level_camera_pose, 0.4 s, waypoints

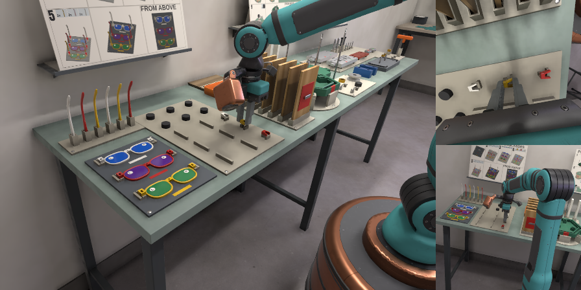R 98 375 795, 0 100 0, 76 0 -65, 19. Camera 1173, 3 51 86, 100 -6 0
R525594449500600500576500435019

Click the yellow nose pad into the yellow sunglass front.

R505589419500600500575500434009
